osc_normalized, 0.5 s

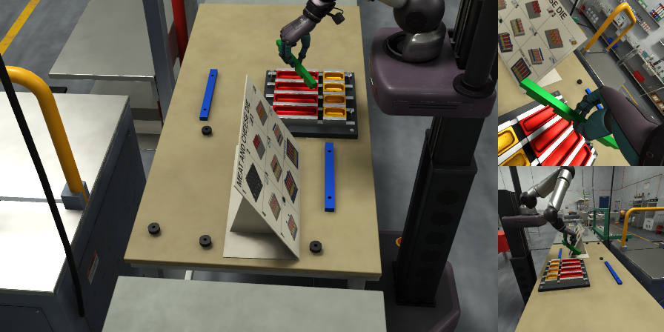R 350 -216 1048, 1 -1 -100, 89 45 0, 9, tips 15 33 125, 24 57 125, 7 57 126, -10 43 56, -22 42 51. Base. Camera 324 1269 2058, 9 -71 -70, -100 -9 -3

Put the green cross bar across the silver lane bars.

[-0.363, -0.189, -0.395, -0.024, -0.035, -0.526, 1.00, 0.000, -0.007, 0.005, 0.000, 0.000, 0.000, -0.001, -0.007, -0.006, 0.000, 0.000, 0.000, 0.000, 0.000, 0.000, 0.000, 0.000, 0.000]
